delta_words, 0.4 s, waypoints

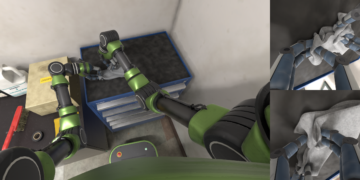R -154 681 532, 15 99 -7, 90 -17 -40, 31, tips 0 -27 146, 12 21 147, -12 21 147. L -226 681 462, 48 85 23, 76 -53 37, 0, tips 0 7 145, 12 -9 146, -12 -9 147. Base. Camera 1311, 0 89 46, 100 0 0

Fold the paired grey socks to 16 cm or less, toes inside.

R right 3 up 1 near 1 tipaway 0 close 16t500508500i500491500m500491500 L right 0t500476486i500519491m500519490 B500500500
